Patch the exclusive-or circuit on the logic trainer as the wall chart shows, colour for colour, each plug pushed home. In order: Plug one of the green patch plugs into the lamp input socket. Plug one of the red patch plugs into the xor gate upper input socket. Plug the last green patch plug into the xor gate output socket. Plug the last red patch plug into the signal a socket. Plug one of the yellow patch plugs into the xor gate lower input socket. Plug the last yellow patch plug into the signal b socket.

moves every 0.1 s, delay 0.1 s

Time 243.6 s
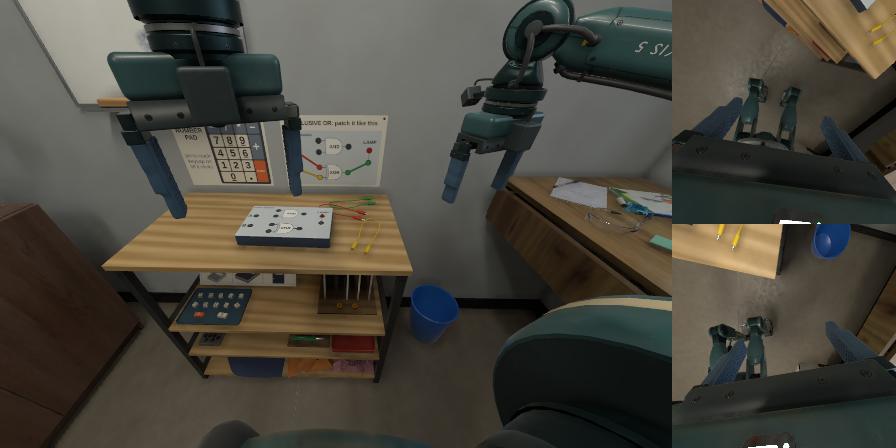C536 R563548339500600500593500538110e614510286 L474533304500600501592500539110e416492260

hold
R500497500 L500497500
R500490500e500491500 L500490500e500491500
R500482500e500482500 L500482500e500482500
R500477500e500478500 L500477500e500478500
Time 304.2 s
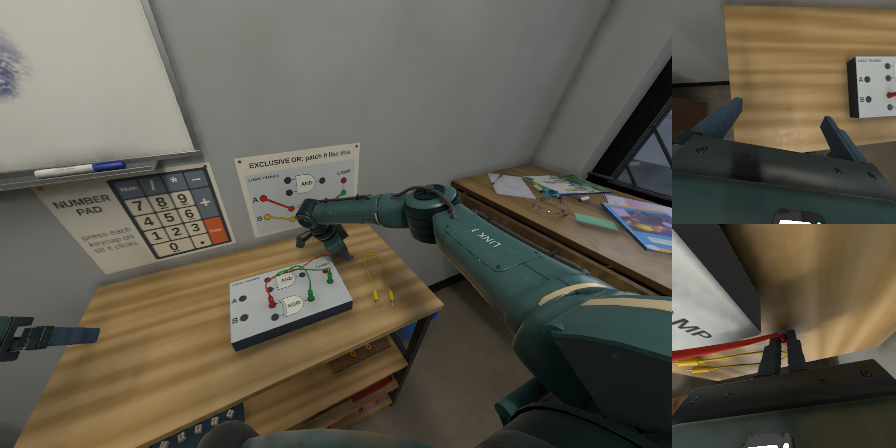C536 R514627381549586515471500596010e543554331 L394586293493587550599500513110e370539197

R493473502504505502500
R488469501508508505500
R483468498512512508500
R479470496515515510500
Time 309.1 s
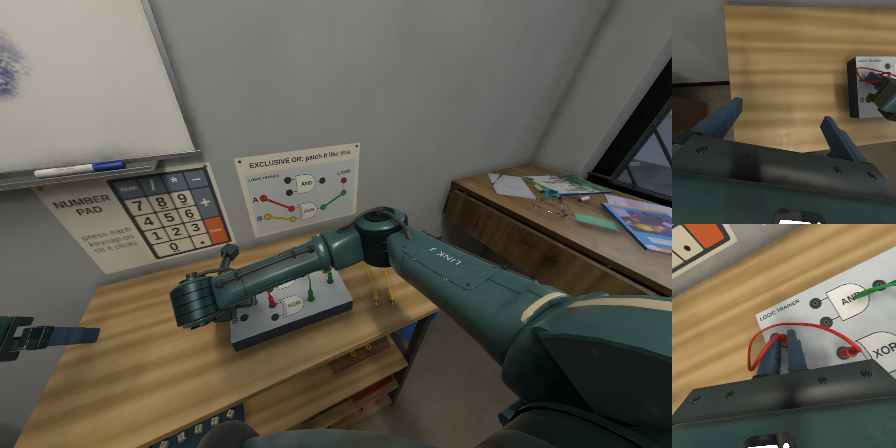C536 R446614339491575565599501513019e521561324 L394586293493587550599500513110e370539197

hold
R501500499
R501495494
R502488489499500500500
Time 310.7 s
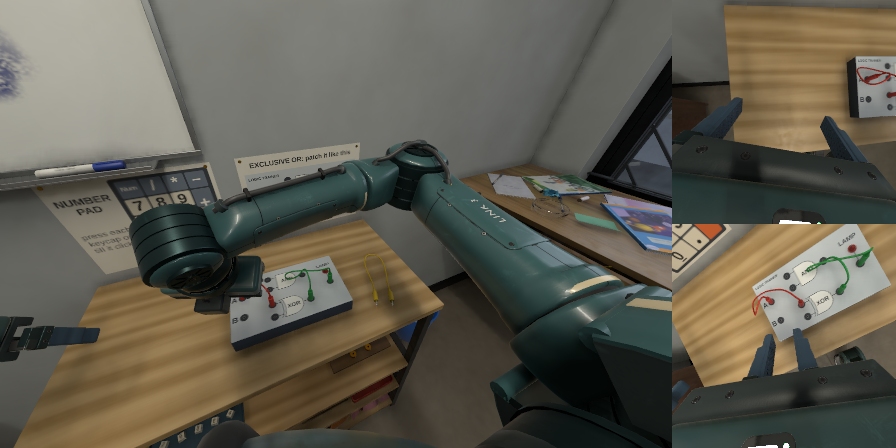C536 R463585316486593535599512507026e540539331 L394586293493587550599500513110e370539197

R543512518479503502500e565519505
R542514518481503501500
R541515519482503501500
R541516519482503500500
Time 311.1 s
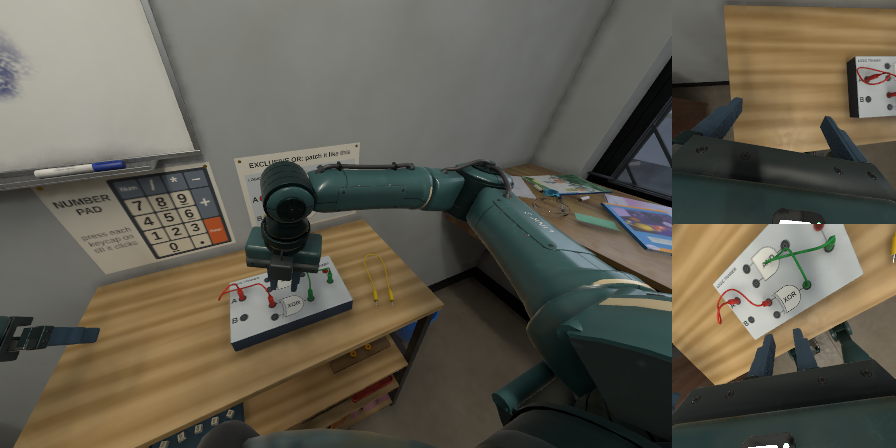C536 R482590323483598506599517498026e567548330 L394586293493587550599500513110e370539197

R541516520482503499500
R541517520482502499500
R540518520482502499500
R539519519482503499500
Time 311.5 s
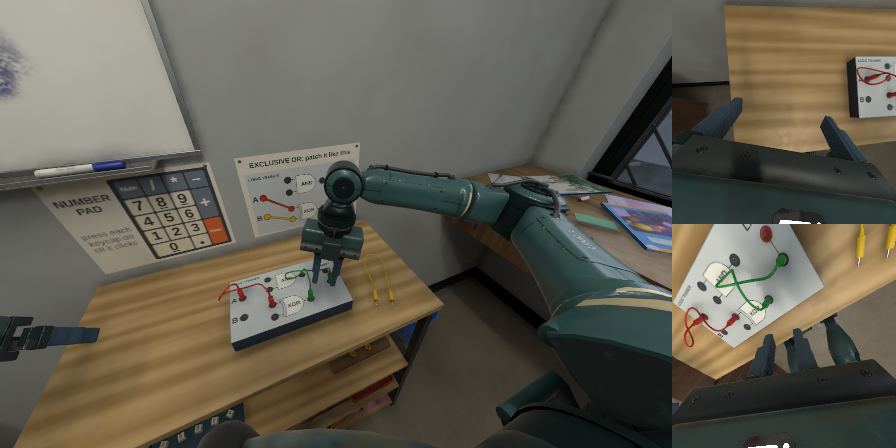C536 R498596330483597482598516490026e580552326 L394586293493587550599500513110e370539197

R538520520482503498500
R538521520481502498500
R536523519478502497500
R533524517477502496500
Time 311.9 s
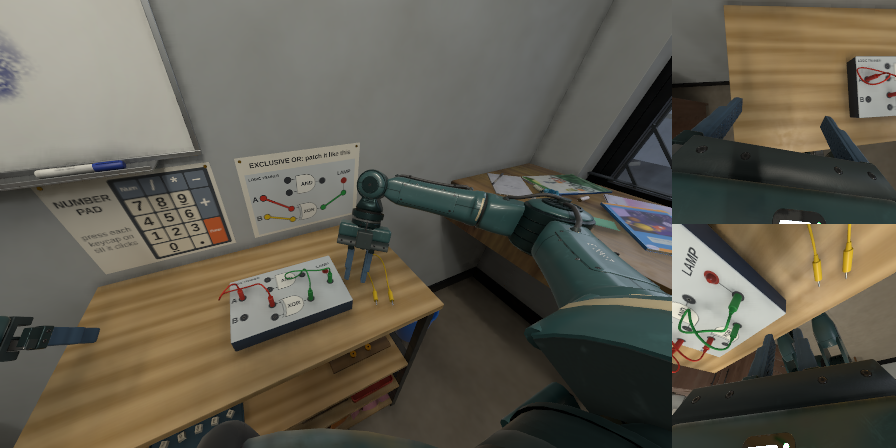C536 R516605339482588456598511482026e588557322 L394586293493587550599500513110e370539197

R525522513481501496500
R517518509486501497500
R509514505492500498500e488503504
R503510502e495500501
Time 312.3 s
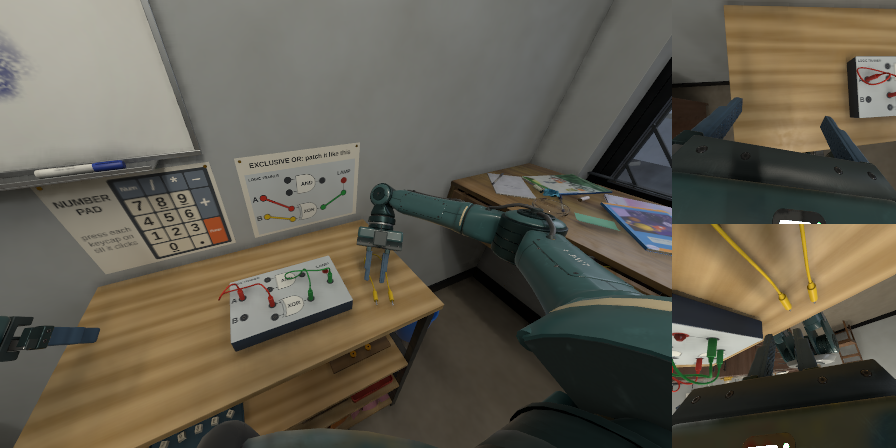C536 R527614345483572432597501478026e581563324 L394586293493587550599500513110e370539197

hold
R500502500
hold
R500500500
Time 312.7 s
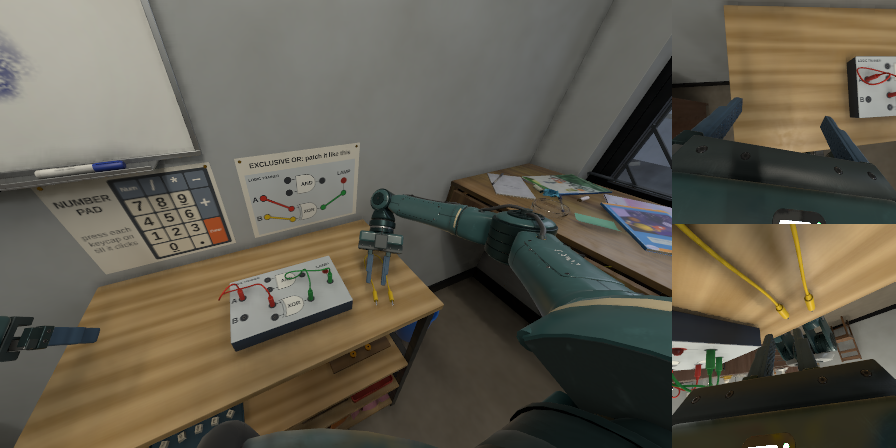C536 R528617345484570431598500478026e580563324 L394586293493587550599500513110e370539197

R500501499
R501510497501501500500
R502519495502501499500
R501520497
R500517499
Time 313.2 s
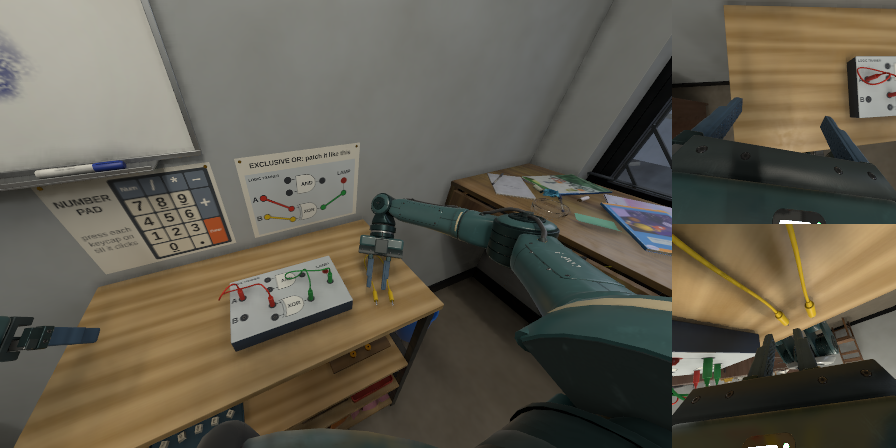C536 R529623344484572432597500477026e581565323 L394586293493587550599500513110e370539197

R500512500
R500508500
hold
R500501500
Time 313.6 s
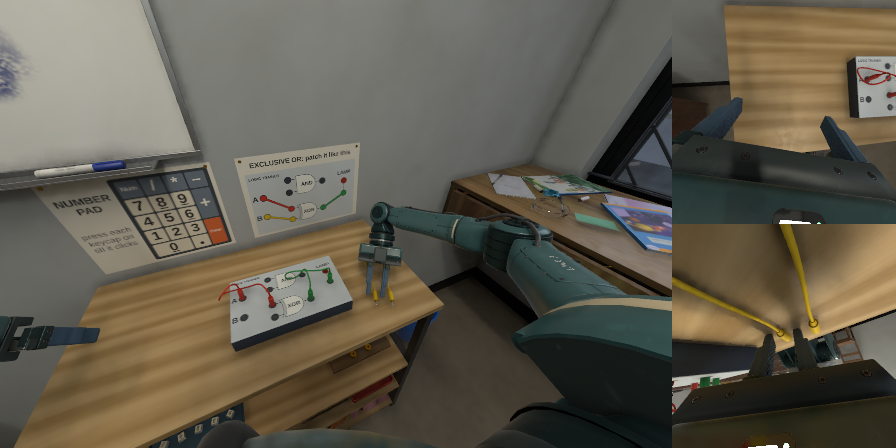C536 R529627344484572432597500477026e580567323 L394586293493587550599500513110e370539197

R500500500500500500474
hold
hold
hold
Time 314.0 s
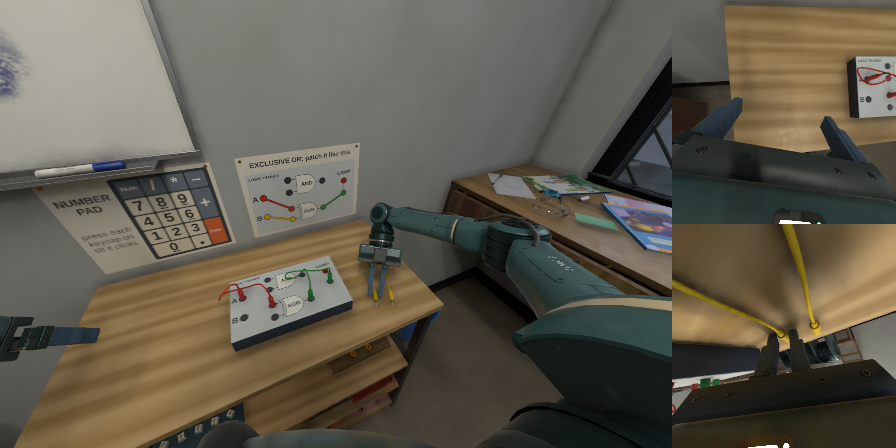C536 R529627344484572432597500477012e579567323 L394586293493587550599500513110e370539197

hold
hold
R500491500
R500480499
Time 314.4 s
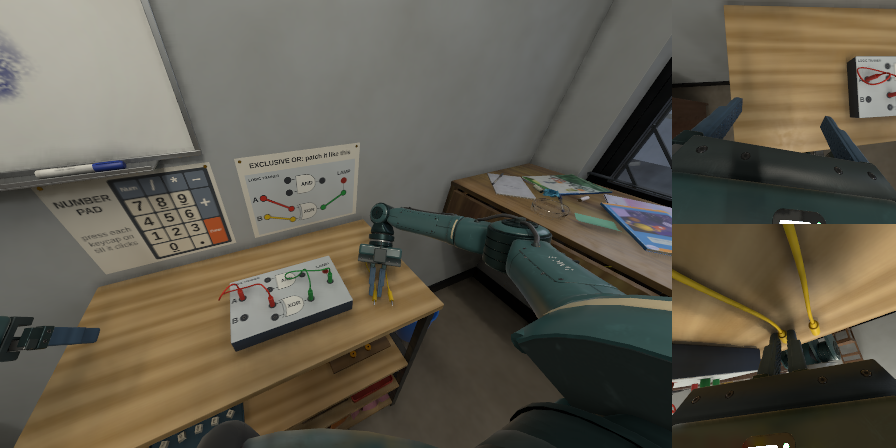C536 R529627344484572432597500477010e579567323 L394586293493587550599500513110e370539197

R500469499
R501462499
R501453498500500500500
R501449496500500500500e510480500
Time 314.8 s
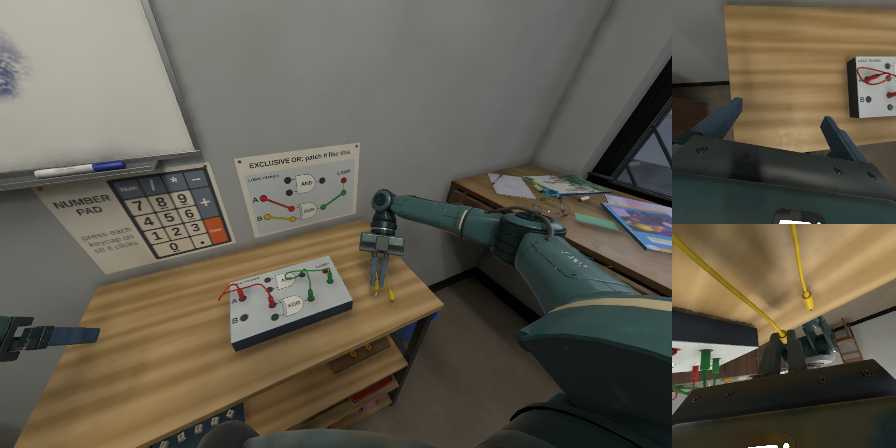C536 R529612343484572432597500477010e584560323 L394586293493587550599500513110e370539197

R502448495e510479499
R502449494501500501500e509481499
R502448493502499502500e509481498
R503449491502499503500e511474497
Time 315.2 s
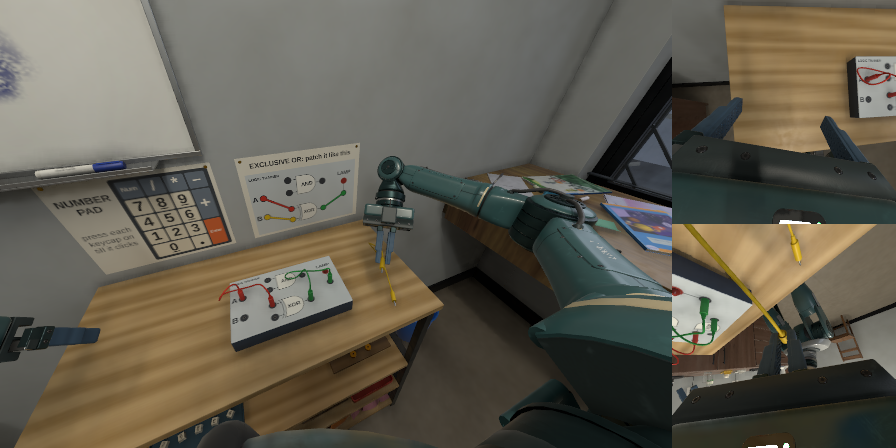C536 R529589341484573434597501477010e589551322 L394587293493587550599500513110e370539197

R503450488502499503500e512474495
R502451485504498504500
R501451482505497506500
R500454479506497507500
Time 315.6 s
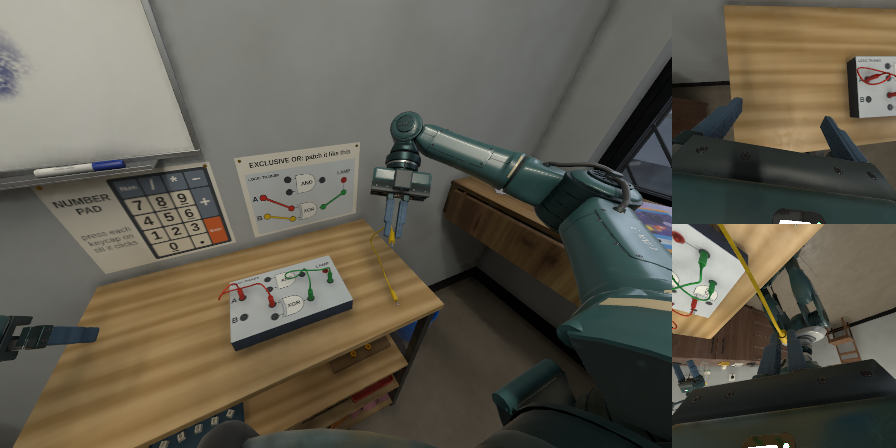C536 R530566335481576438598509480010e594542319 L394586293493587550599500513110e370539197

R497457474508497508500
R493461470509496509500
R485467467510495509500
R476473466511495510500
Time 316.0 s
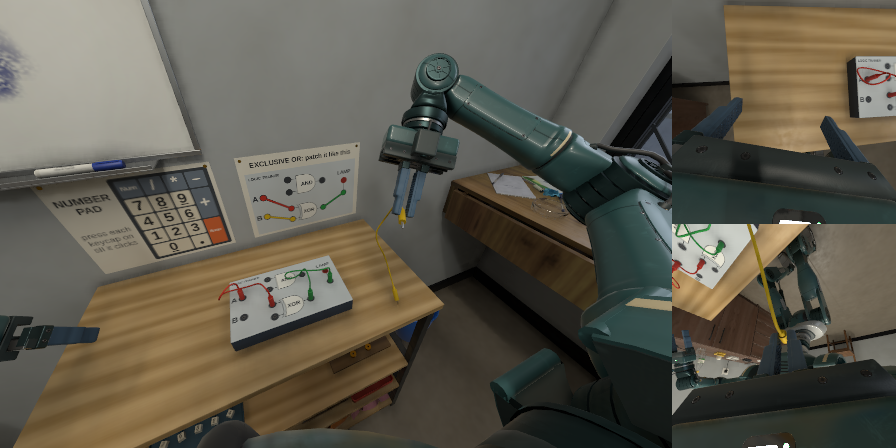C536 R529550325475580446597521486010e598538317 L394586293493587550599500513110e370539197

R466480469511495510500
R460486471511495509500e484487509
R455491474511494509500e479485511
R453495477512494508500e472487514
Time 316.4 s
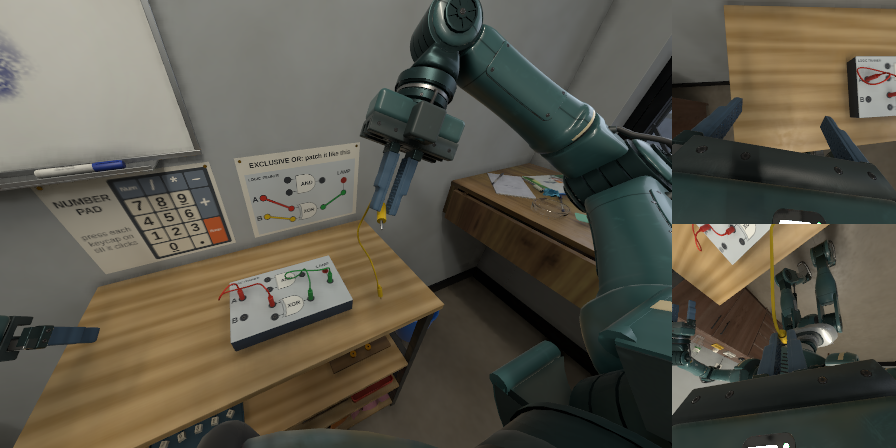C536 R515540311468585458594535499010e594533319 L394586293493587550599500513110e370539197

R452498479512495507500e465490516
R451499480511495507500
R450500481511495508500
R449501481512495507500
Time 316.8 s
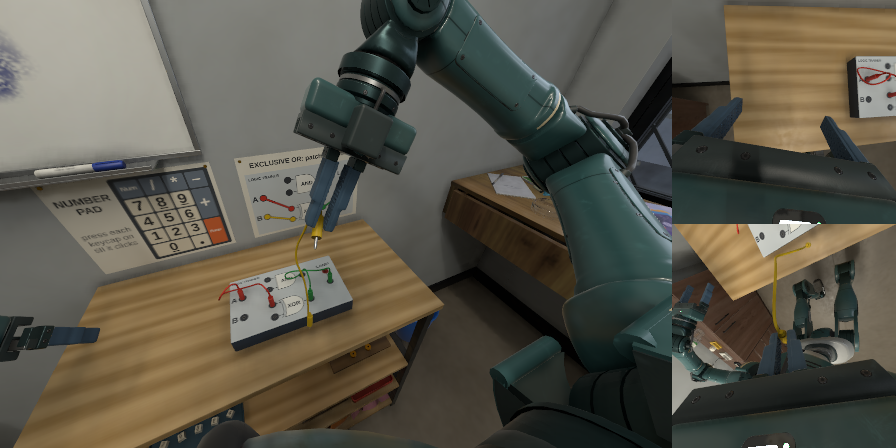C536 R491539300461588472589544516010e575525326 L394586293493587550599500513110e370539197

R449501481513495506500
R449502483513494506500
R449503485514494507500
R448504486516493506500
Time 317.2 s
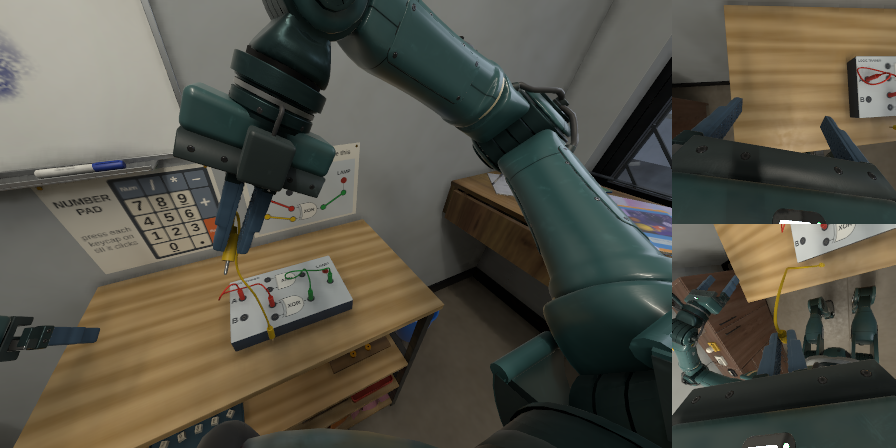C536 R472539293456589485584546530010e559520328 L394586293493587550599500513110e370539197

R447505490518493506500e453481490
R447508495520492506500e456483487
R450513504522491505500e460489487
R454518512524492504500e466494488
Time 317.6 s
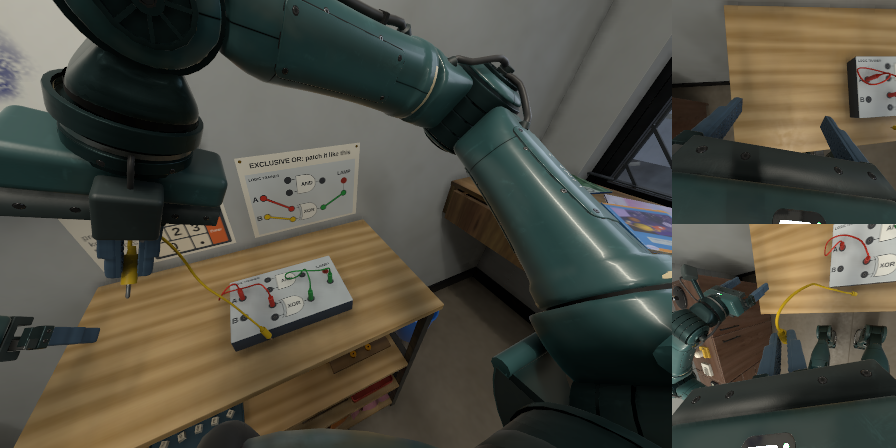C536 R446542289450586506574540554010e534511323 L394586293493587550599500513110e370539197

R461524518525492504500e472498490
R470529520525491502500e479501493
R480535519525492500500
R489540516524493500500
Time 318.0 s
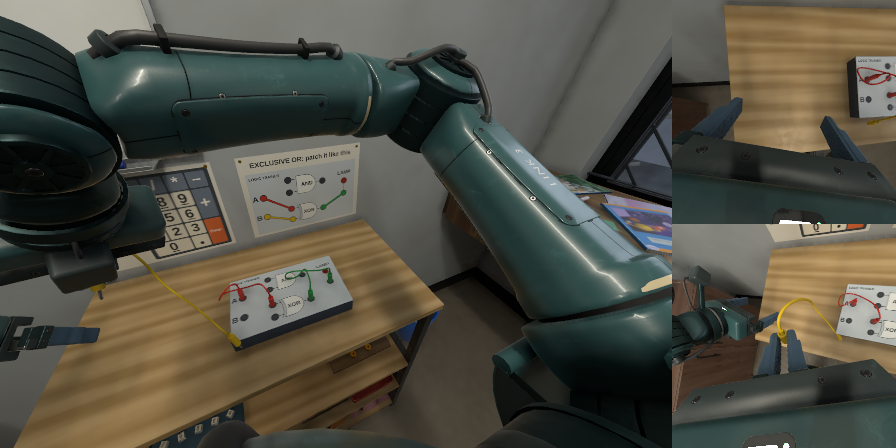C536 R432552296445579527566521572010e526511320 L394586293493587550599500513110e370539197

R501545515517495500500
R513546515508498500500e504516509
R523542518e516516513
R531537520
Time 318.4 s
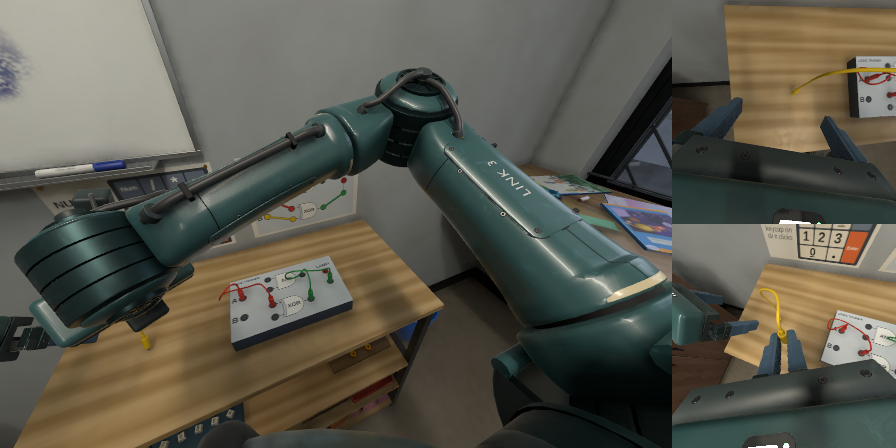C536 R433573303443570542561501579010e525517322 L394586293493587550599500513110e370539197

R535532522
R537530523
R537530522e538517513
R535531522e536515509
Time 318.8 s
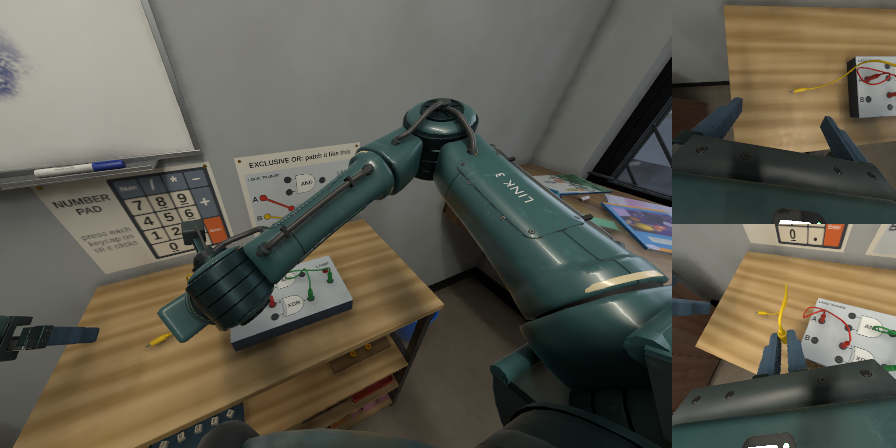C536 R447586312443571543561501579010e537524328 L394586293493587550599500513110e370539197

R533533521
R532535520
R525530516
R519525511
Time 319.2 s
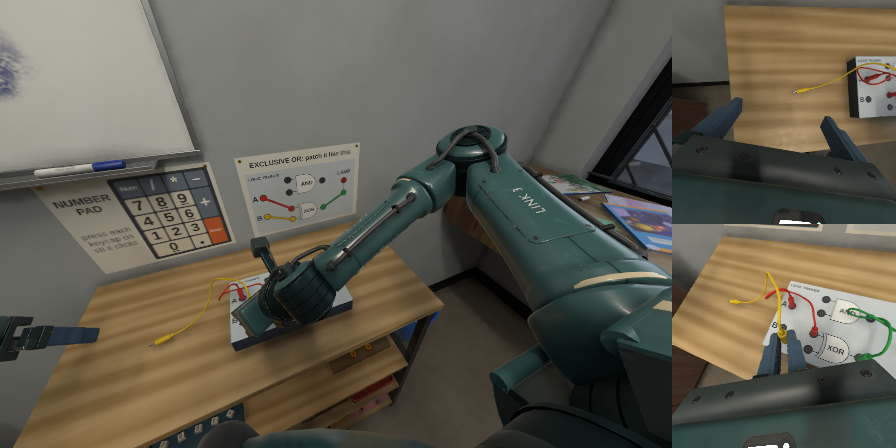C536 R462601321444571543561501579010e553533331 L394586293493587550599500513110e370539197

R511517507
R506509504
R503504502
hold
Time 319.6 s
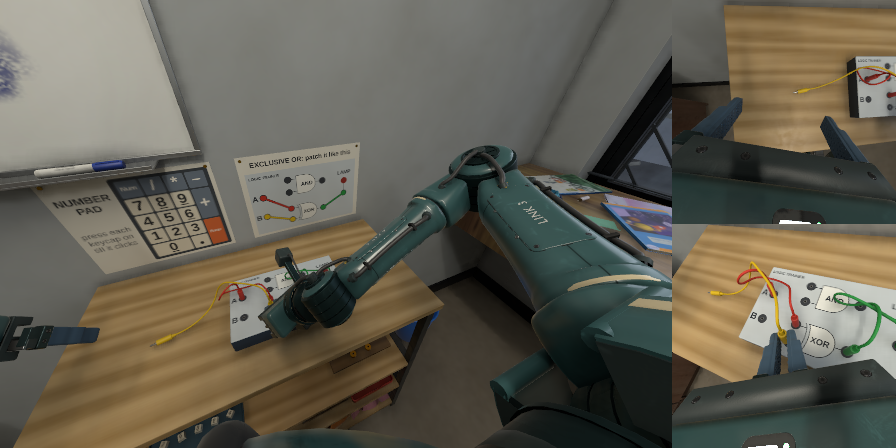C536 R468609324444571543561500579010e560539331 L394586293493587550599500513110e370539197

hold
R499500501501500502500e500500500
R498499501502500503500
R498499500503500503500
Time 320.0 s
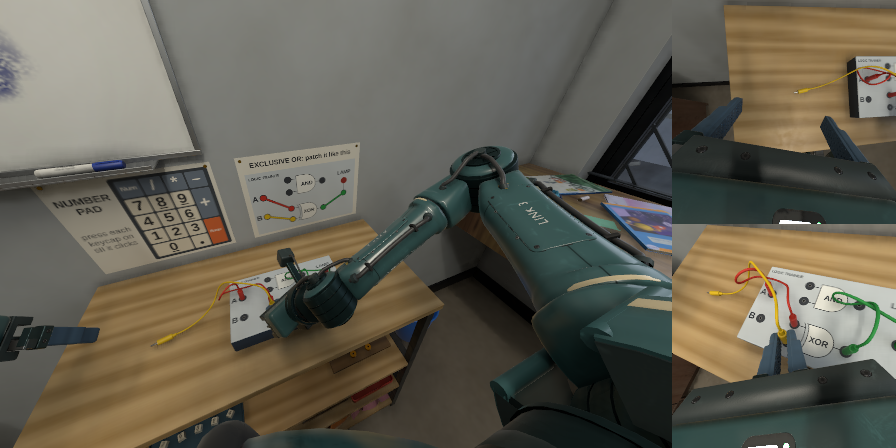C536 R468609325443569544561501579010e560539331 L394586293493587550599500513110e370539197

R499499500503500503500
R499500501
R499500501501500502500
R500500500500500501500
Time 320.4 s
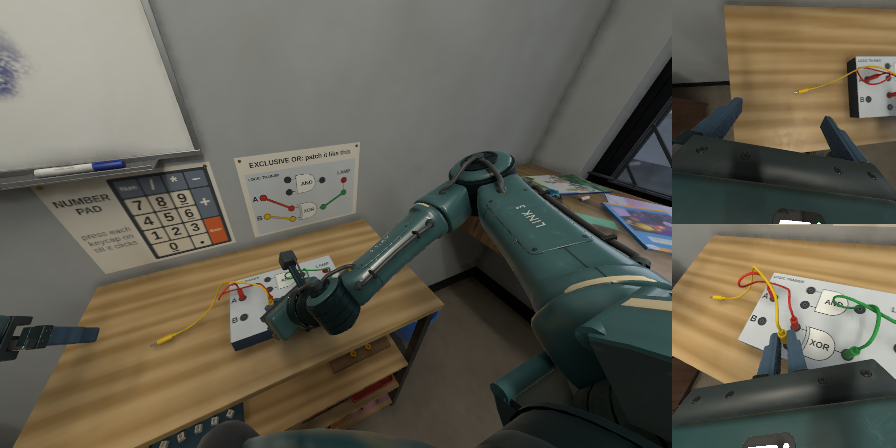C536 R468609325441566546561500579010e560541332 L394586293493587550599500513110e370539197

hold
hold
hold
R499503500
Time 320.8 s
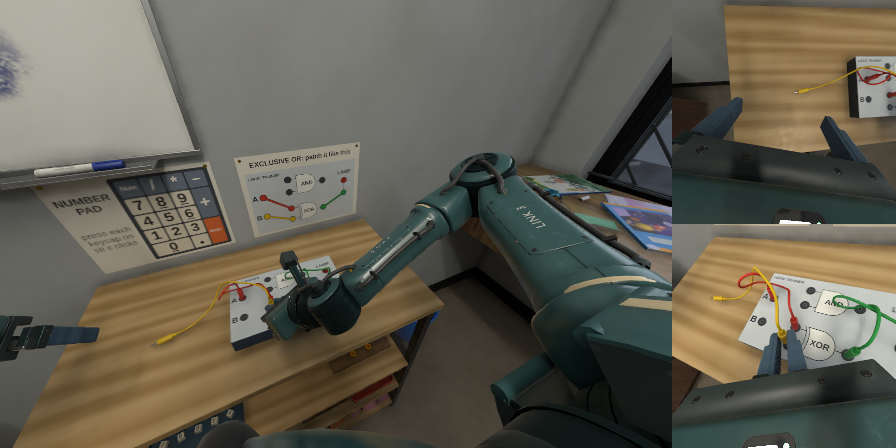C536 R468609325440566546561500579010e560541331 L394586293493587550599500513110e370539197

R500506500
R500508500
R500508500
R500509500
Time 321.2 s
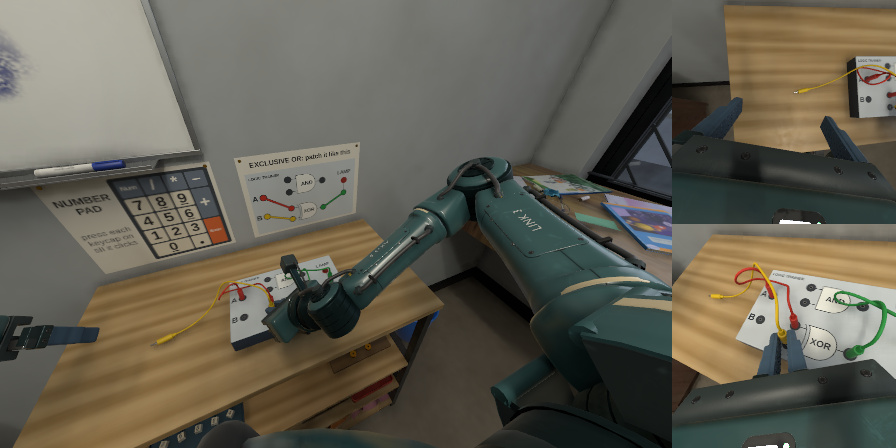C536 R467612325440566546561500579010e560544332 L394586293493587550599500513110e370539197

R500510501
R500517501e497509500
R500523501e494510500
R500518500
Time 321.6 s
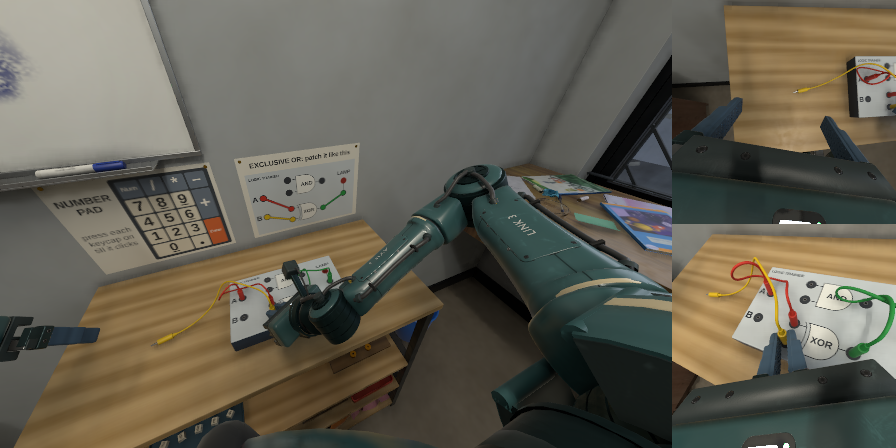C536 R467614326439563547561500579010e560546332 L393586293493586550599500513110e369539197

hold
R501508499
R501500499
R501498499
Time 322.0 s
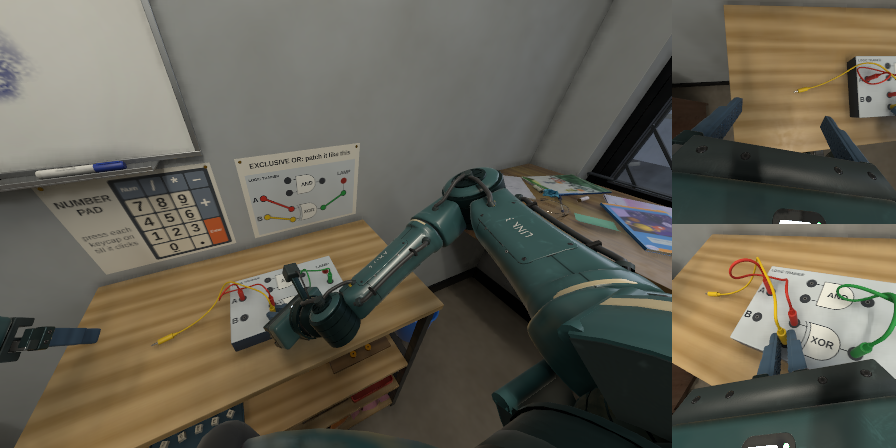C536 R467615325439564547561500579010e560548332 L394587293493587550599500513110e370539197

hold
hold
hold
R500503500
R500508500
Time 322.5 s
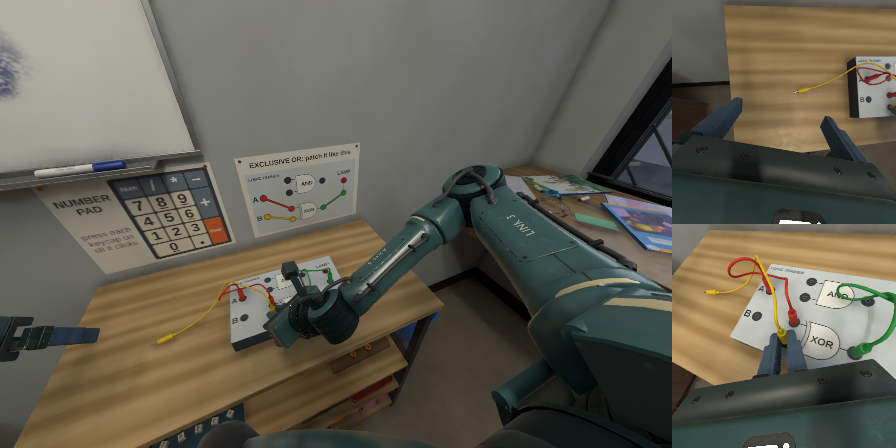C536 R467615325440566546561500579010e559546331 L394586293493587550599500513110e370539197

R499511501500500500500
R499514501
R499515501
hold
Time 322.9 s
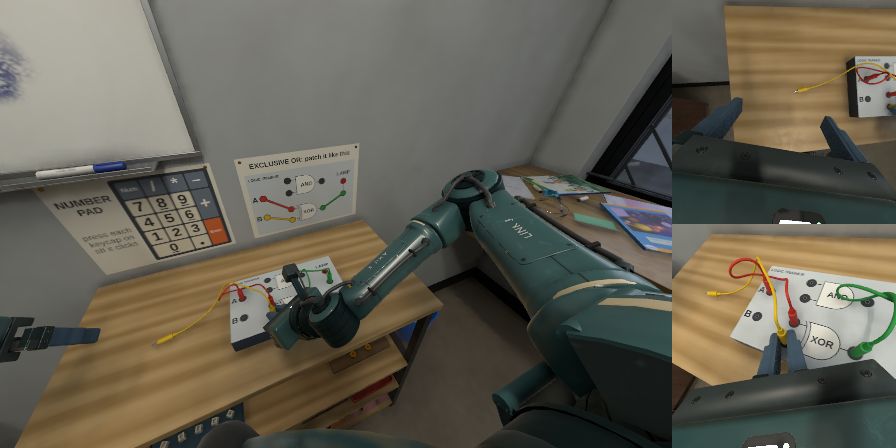C536 R467616326439563548561499579010e559549332 L393586293493586550599500513110e369539197

R500509501
R500503501e497492501
R500502500
hold
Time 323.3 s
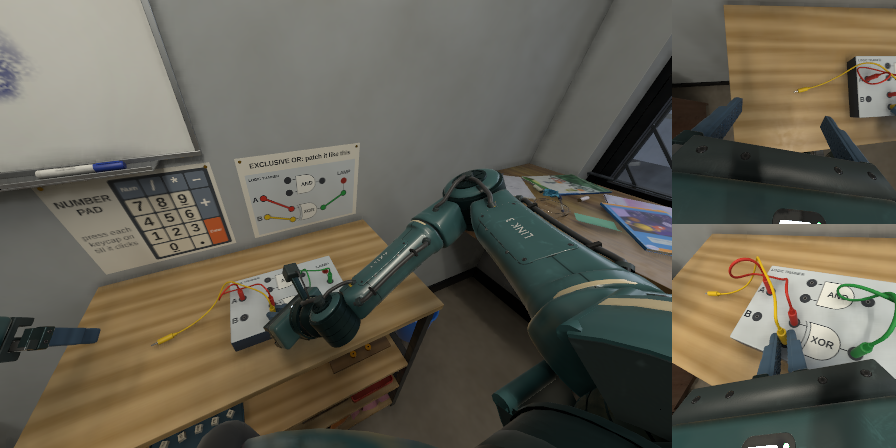C536 R467615325439564547561500579010e559546332 L394586293493587550599500513110e370539197

hold
hold
R500500501500500500510
R500499501499500499509
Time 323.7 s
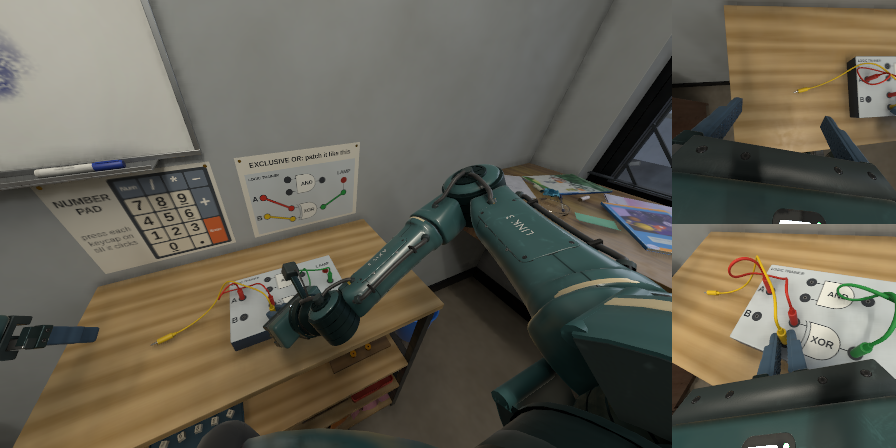C536 R467615325439564547561500579013e559546332 L394586293493587550599500513110e370539197

R500498500495500494500
R501497499492500489500
R501497499494500492500
R501499500498500497500
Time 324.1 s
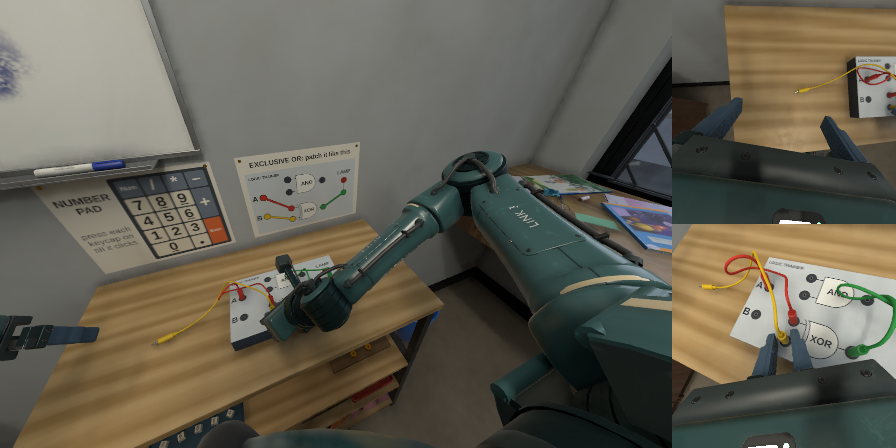C536 R467614325446573542561500579019e557541332 L394586293493587550599500513110e370539197

hold
R500500500500500500481
hold
hold
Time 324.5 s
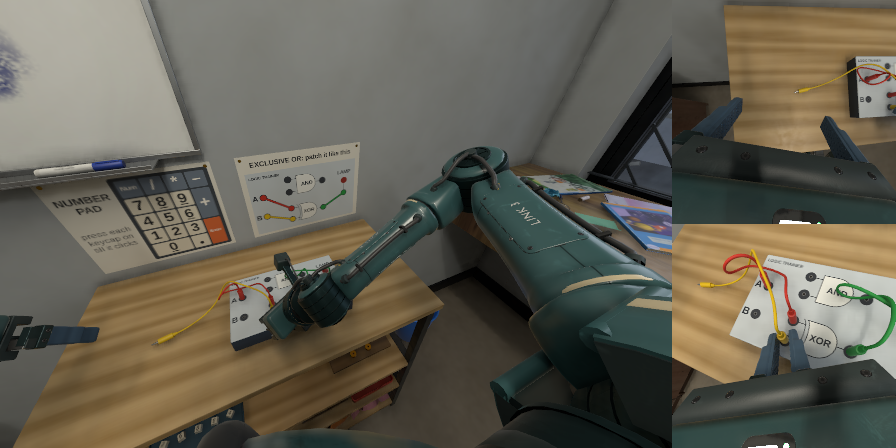C536 R468614325447574541561500579011e557539332 L394586293493587550599500513110e370539197

hold
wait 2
R500504500
R499508500
R499512501
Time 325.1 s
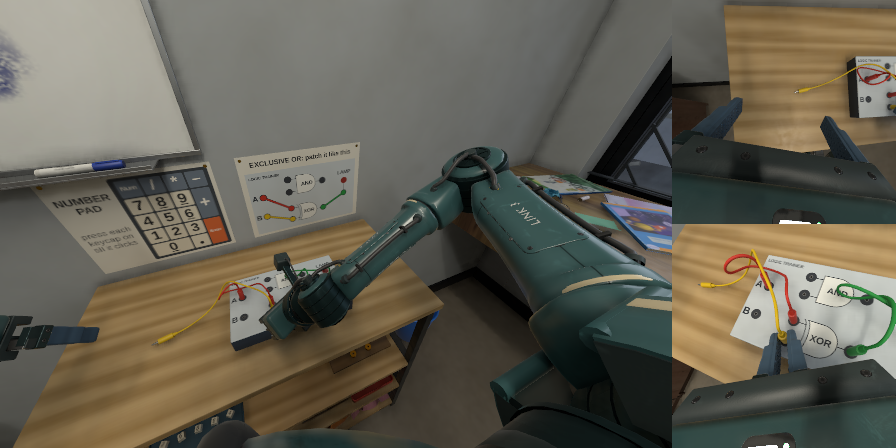C536 R467614325446574541561500579010e557539332 L394586293493587550599500513110e370539197

R499515501
R499513501
R500512501
R500506501
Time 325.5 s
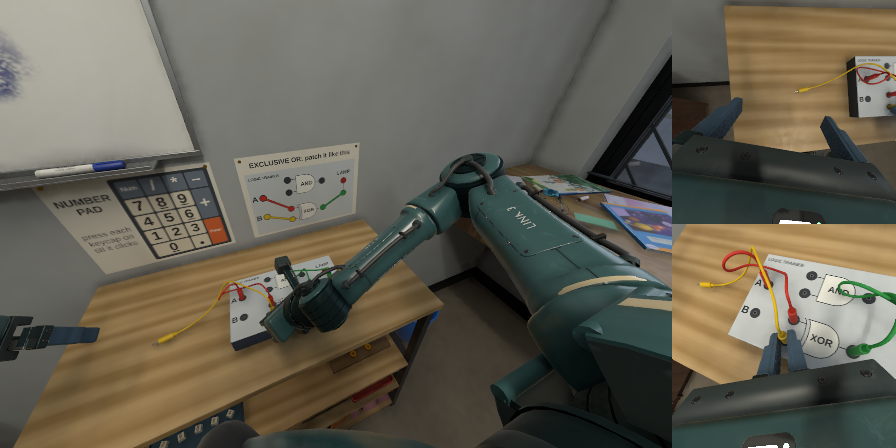C536 R467615326446573542561500579010e556542332 L393586293493586550599500513110e369539197

R500499501e499493500
R500498500e498493500
Re498496500
R500497500
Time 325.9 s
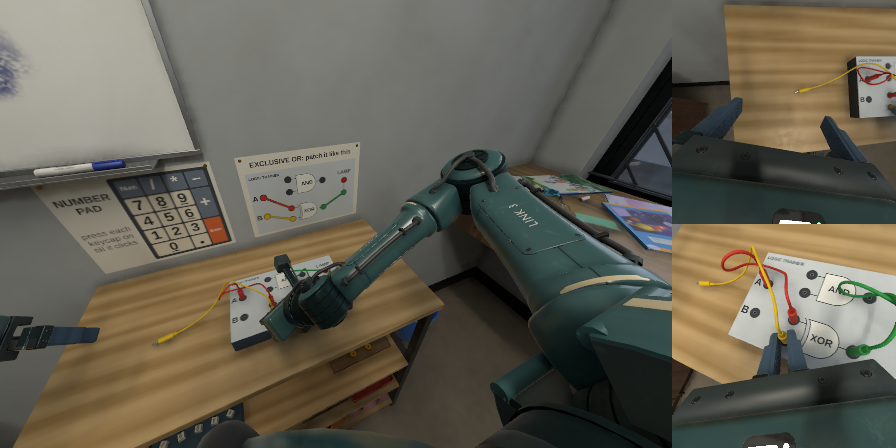C536 R468615325447574541561500579010e557540332 L394586293493587550599500513110e370539197

hold
R500498500501500501511 L500500500500499499460
L501500501499494497460
R501497500500500500500 L501500501498488495460
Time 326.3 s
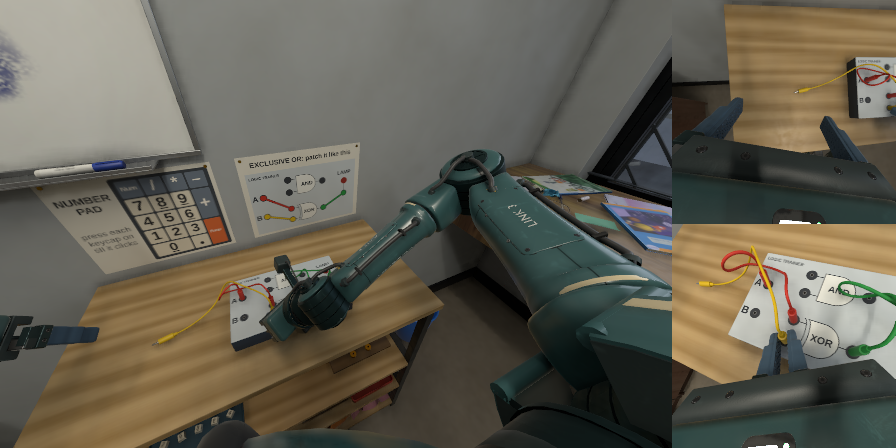C536 R467615325446573541561500579015e556540332 L393586293494587549599499515104e370539197

R505495497 L501500502497480492460
R510490493 L502501502497474490460
R517482492 L503502503497469489460
R524476494500499499500 L503502504497466489460
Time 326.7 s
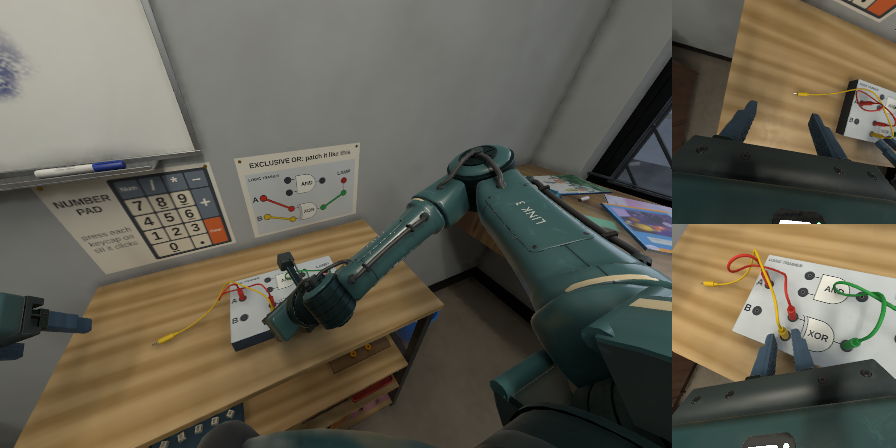C536 R472610323446574541561500579021e561537331 L394587294489590541584486552063e369536204

R532475501500495499500e543476488 L503502505497464490462
R538477508500491499500 L504503505497464490500
R541479513500490500500e571491471 L504503506498463491500e501491525
R540482517500490500500e573508465 L503504506499463492500e503489524
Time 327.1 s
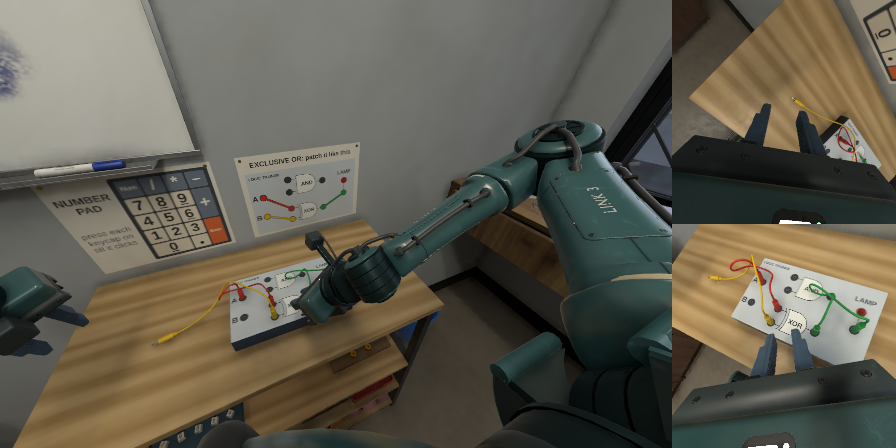C536 R485600324444574536553500585021e577529326 L396588296484594531548480585032e369533212

R540484520500491500500e568516459 L503504507499462494500
R540485522500491500500e558519456 L503505508499462495500
R540487523501491501500e547521456 L503505508500462496500
R539488524501490501534e535521461 L503505508501462497500
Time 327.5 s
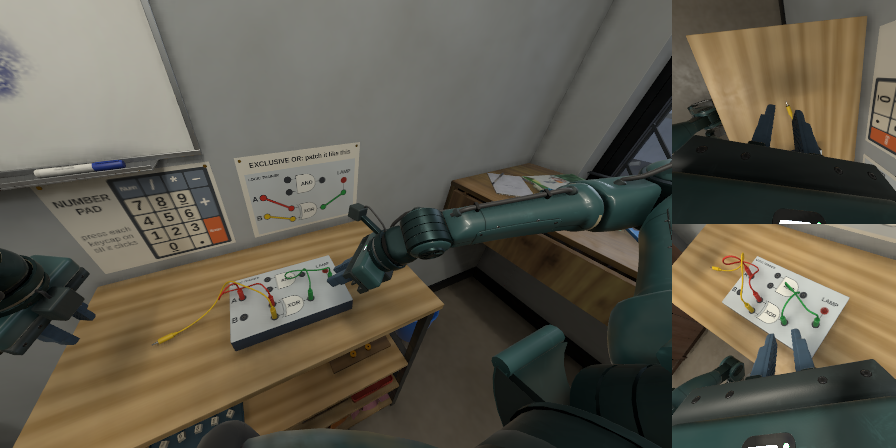C536 R503593333438574527541501591021e607535308 L397590299478596519492479597025e371530224

R540490524501489500500e525517466 L503506508502462498500
R539491524501489500500 L502507509502462499500
R533492522501489501500 L502507509502463500500
R527494518501489501500 L503507509503463501500
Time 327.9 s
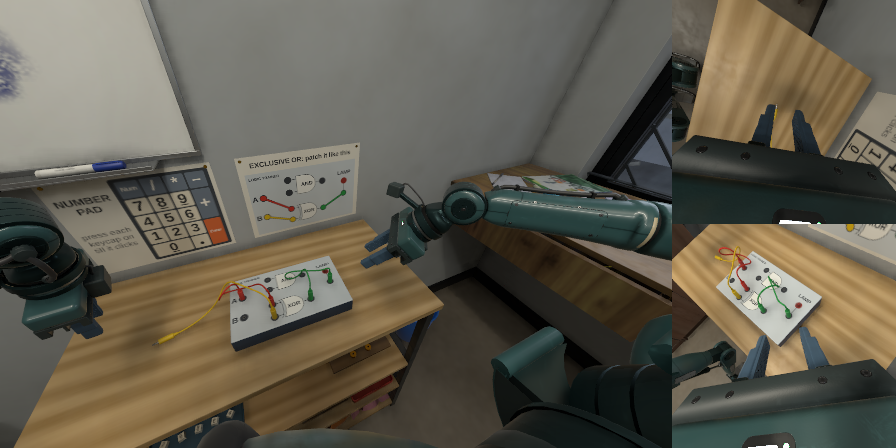C536 R521588343433572518526500596047e619543293 L398593303474596507439478576025e374529235

R520496513501491502500 L502508508503462502500
R513498509501494501500 L502507508503462504500
R507499505500497500500 L502507509504463505500
L502508509504463506500e513501523
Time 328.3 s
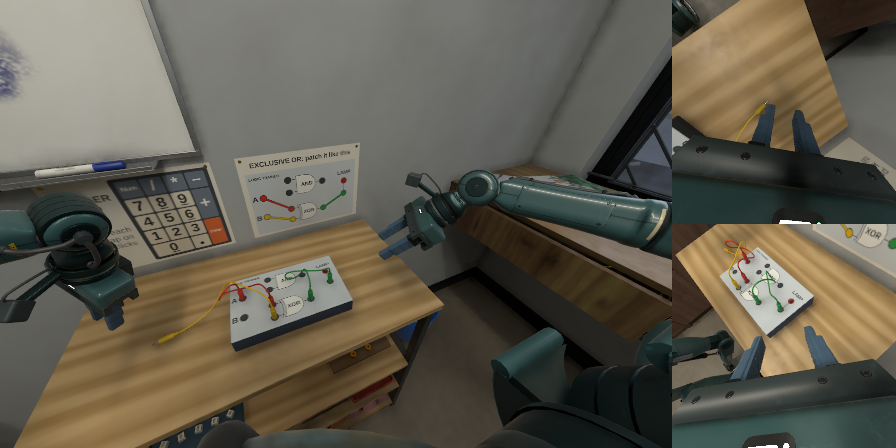C536 R529587348430571510515500599055e621544290 L399596307469595493407471523025e379530248

L502508507504463507500e513500521
L502507507505464508500
L502508507506464509500
L502509507506464511500
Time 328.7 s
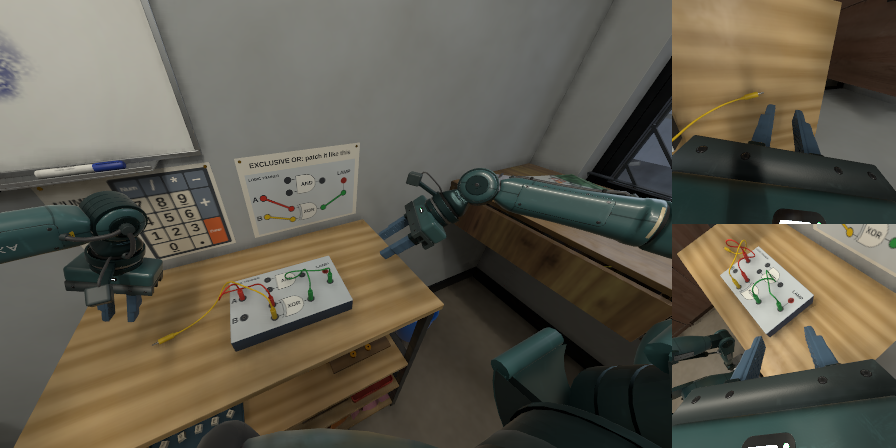C536 R529587348430571510515500599055e621544290 L400600311465592481414461468025e385531258

L502508507506465512500
L502507506506465513500
L502508505506465513500
L503508505507466514500
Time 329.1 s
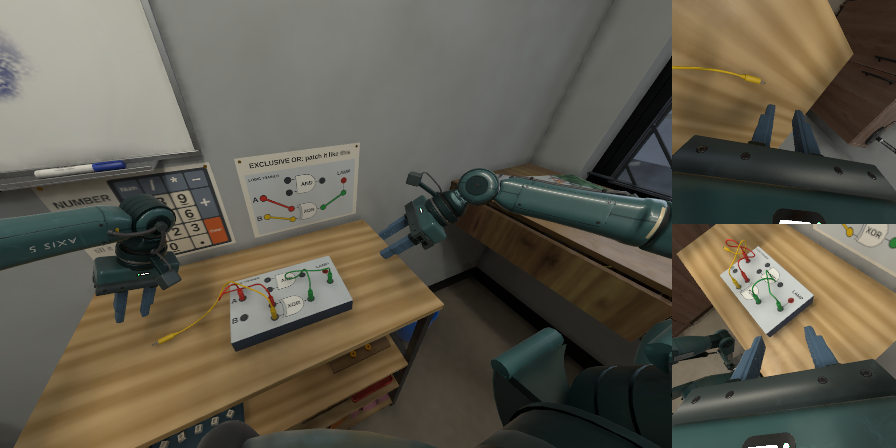C536 R529587348430571510515500599055e621544290 L401603313462588470446453430025e390534264

L503508505507467516500
L503508505507467517500
L503508504507467518500
L503508503508468519500
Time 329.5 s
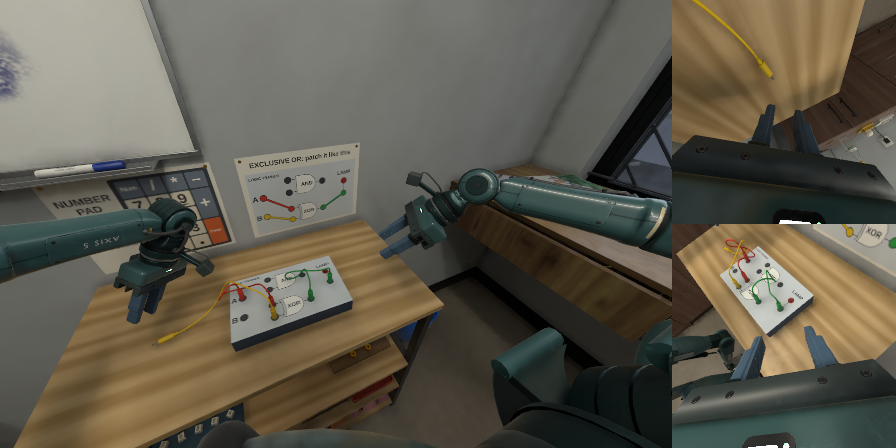C536 R529587348430571510515500599055e621544290 L402607315460582459500455411025e398538271

L503508503508470520500
L503508503508470521500
L503508503508470522500
L503508502508472522500
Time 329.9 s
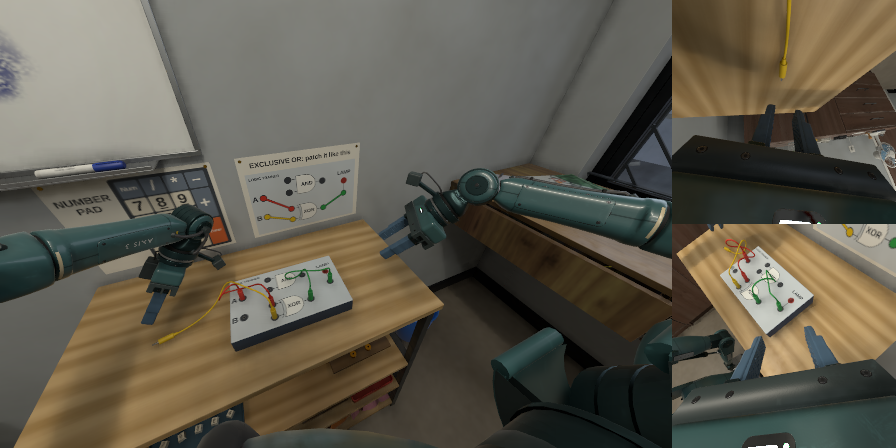C536 R529587348430571510515500599055e621544290 L403610316458574448553474419025e406543277

L503507501507477519500
L502508501505482515500
L501508501503490509500
L501508501502496504500
